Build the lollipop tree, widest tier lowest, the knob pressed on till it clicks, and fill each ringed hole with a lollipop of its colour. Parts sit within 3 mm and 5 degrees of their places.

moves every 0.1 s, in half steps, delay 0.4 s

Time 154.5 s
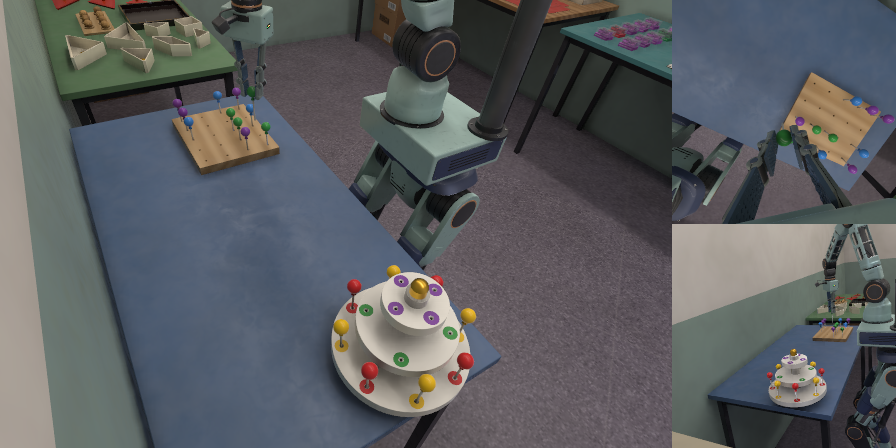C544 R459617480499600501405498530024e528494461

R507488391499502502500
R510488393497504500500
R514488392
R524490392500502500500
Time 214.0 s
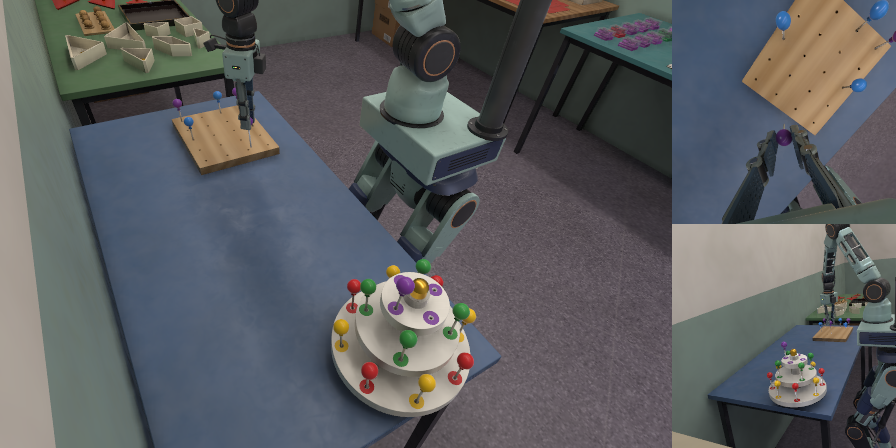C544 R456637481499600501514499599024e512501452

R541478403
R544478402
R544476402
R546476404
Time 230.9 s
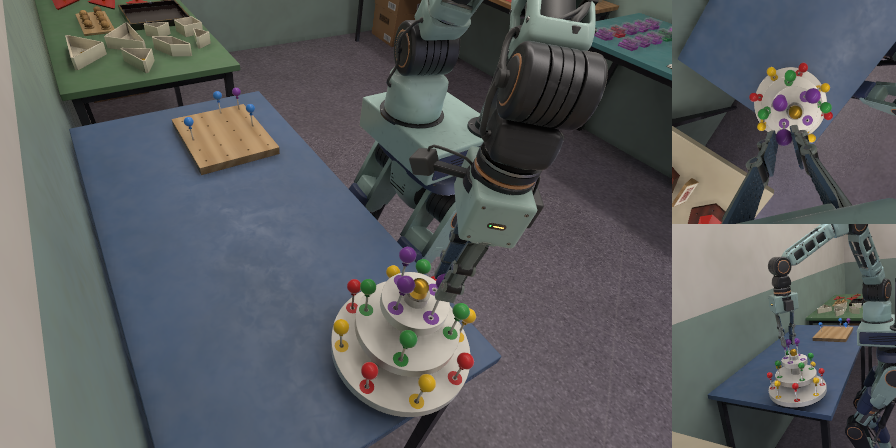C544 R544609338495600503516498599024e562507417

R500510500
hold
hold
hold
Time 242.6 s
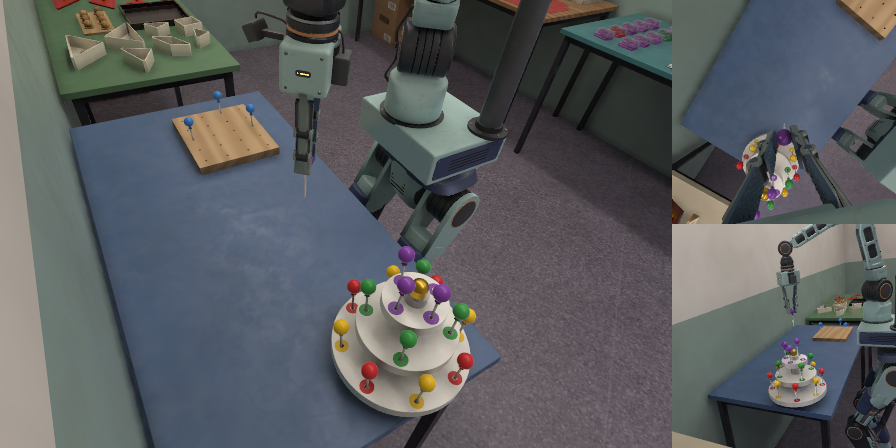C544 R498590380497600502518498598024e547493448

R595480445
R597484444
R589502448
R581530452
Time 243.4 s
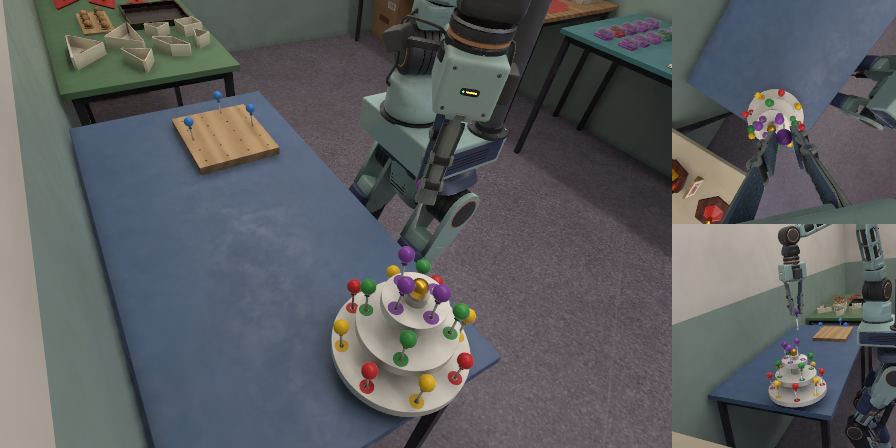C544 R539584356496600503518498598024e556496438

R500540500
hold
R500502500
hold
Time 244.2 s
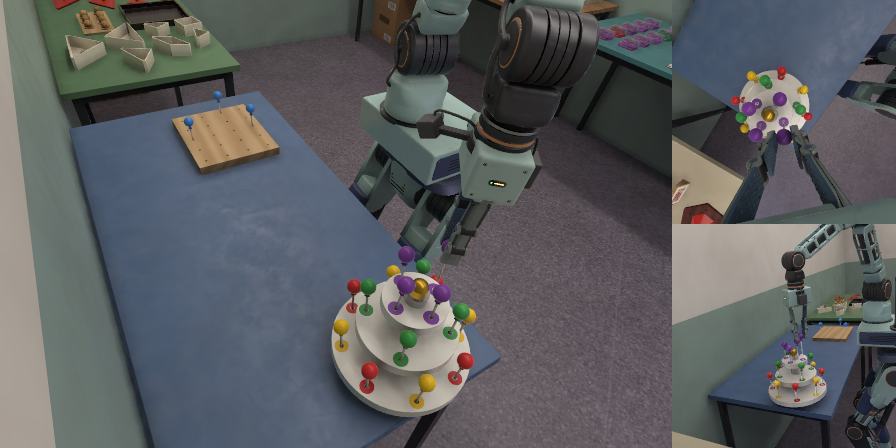C544 R547605351496600503518498598024e558499430

R500522500
R500520500
R500520500
R500520500
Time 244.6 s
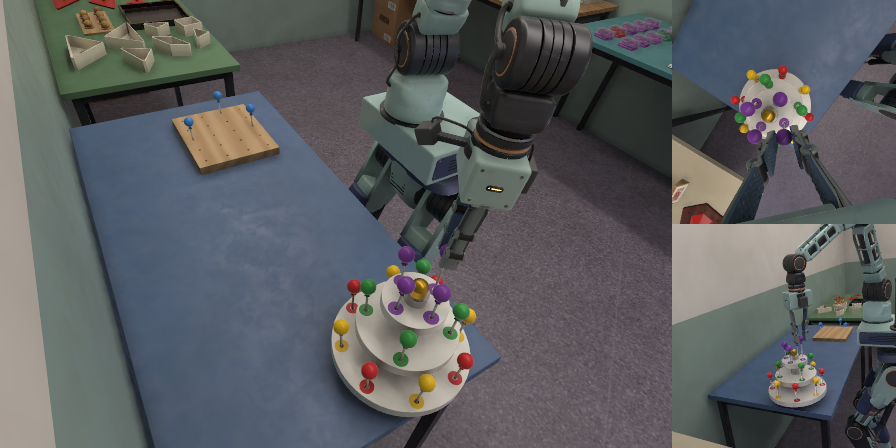C544 R548608351496600501518499598024e558499429

R500518500
R500510500
hold
hold
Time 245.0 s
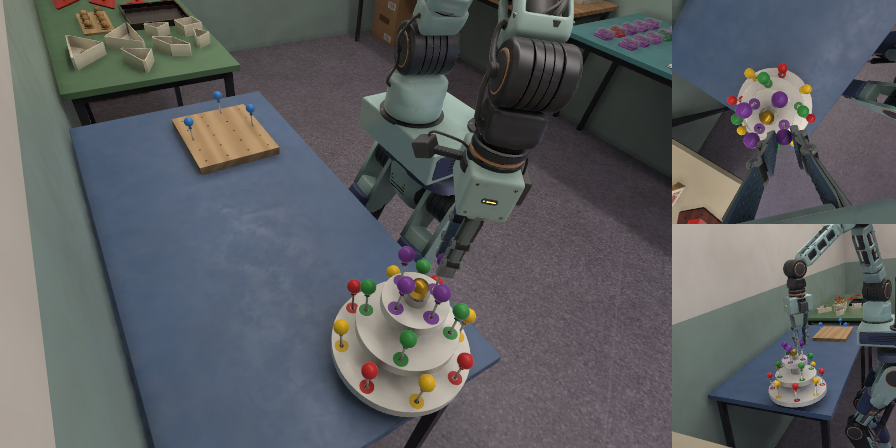C544 R548613351496600502518499598024e559500427

hold
hold
R500500500500500500516
hold
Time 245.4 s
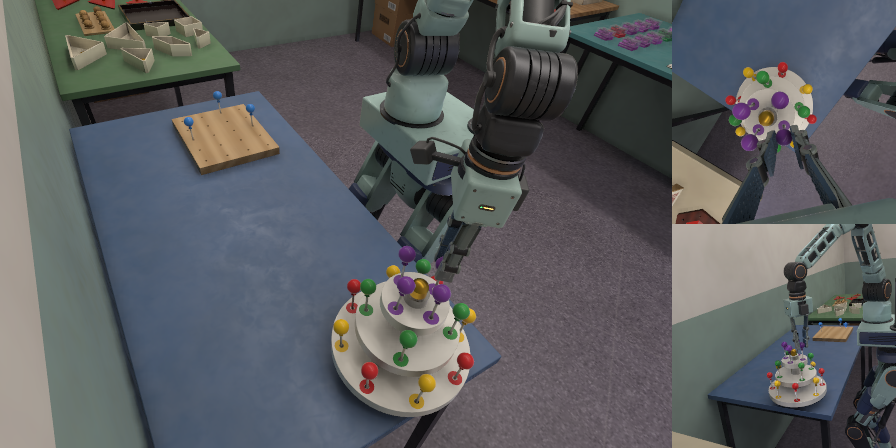C544 R548614351496600501518499598024e559501426

hold
hold
R500498500
R500482500
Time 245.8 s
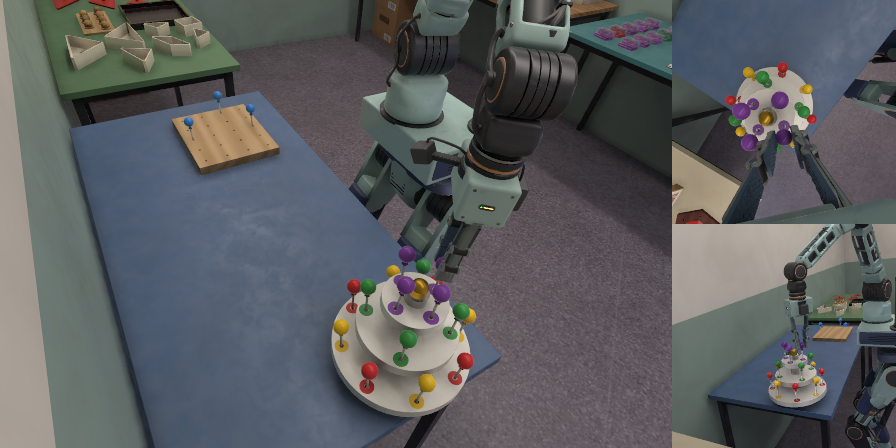C544 R548614351496600501518499598034e559501427

R501462498500500500511
R506438499498500499500
R512420501500500497528
R529414502
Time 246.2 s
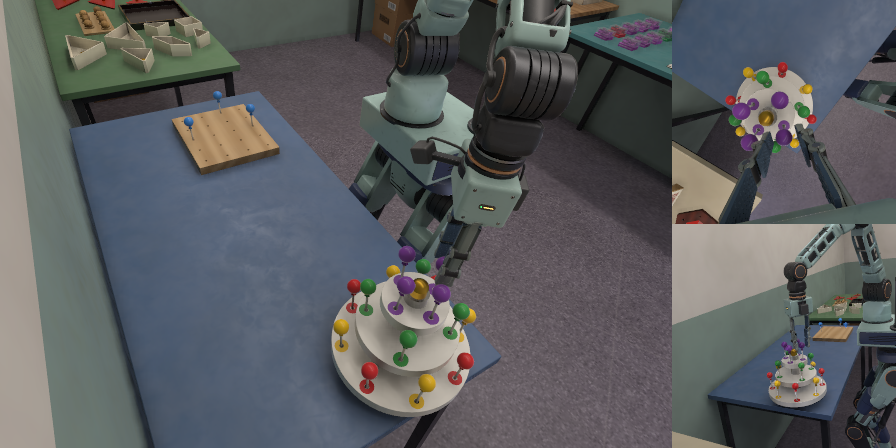C544 R548613351496600501518499598040e559500427

R549426503500500497520
R569450503
R577476505500500497516
R562500503
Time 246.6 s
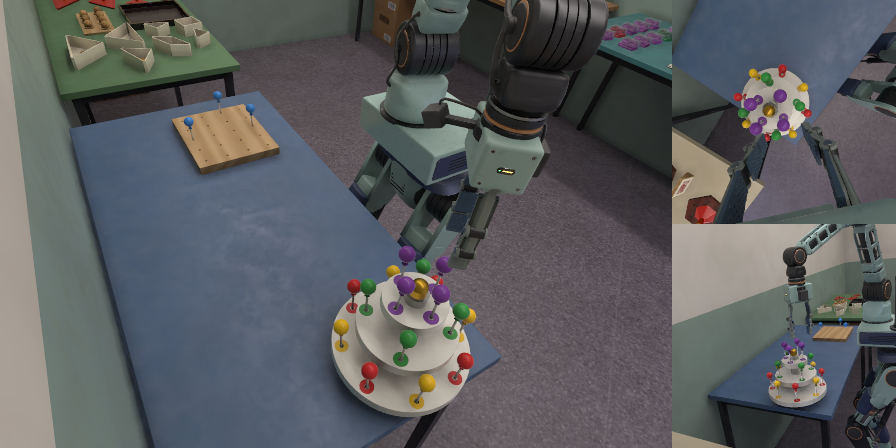C544 R551597351497600500518500598069e558497434

R537516501
R514518501501500498500
R504508501
hold
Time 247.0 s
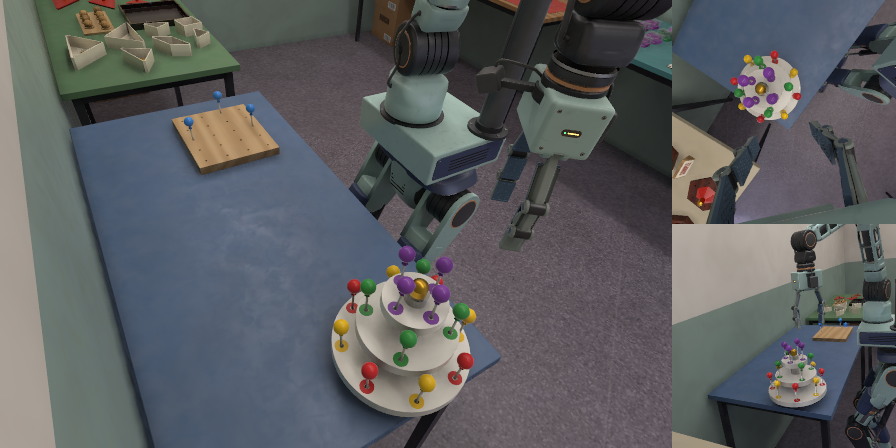C544 R566590352499600500518500598091e560496437

hold
hold
hold
hold
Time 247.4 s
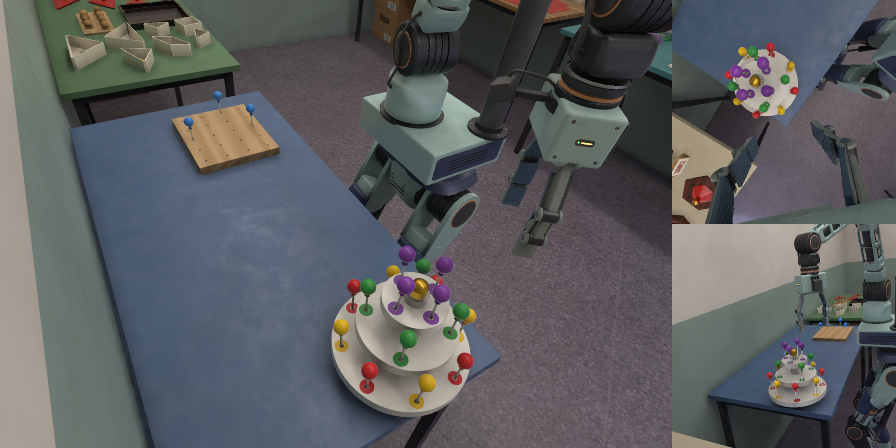C544 R567592352499600500518500598091e561496436

hold
hold
hold
hold
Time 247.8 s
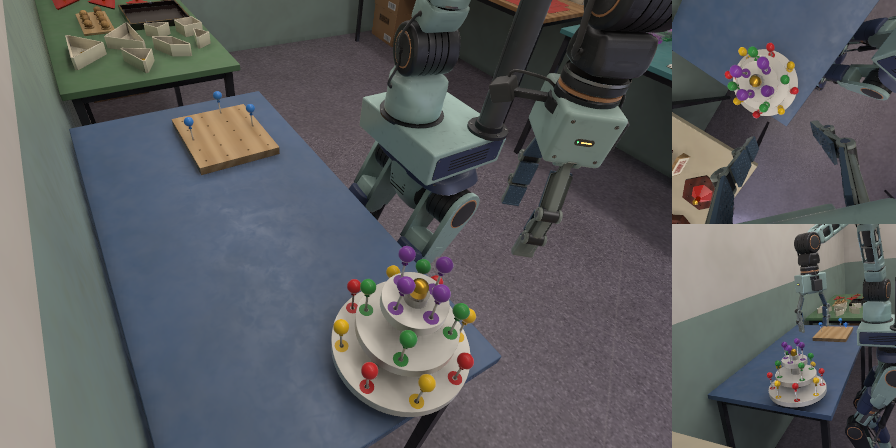C544 R567592352500600500518500598091e561496436

hold
hold
hold
hold
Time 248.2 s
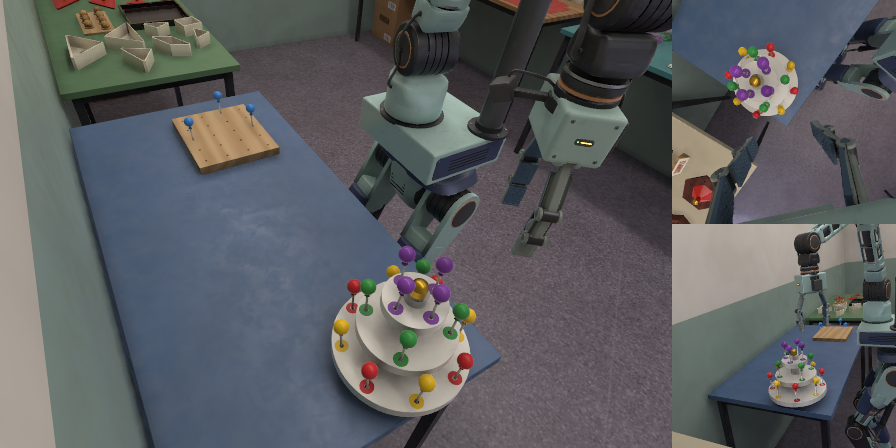C544 R567592352500600500518500598091e561496436

done
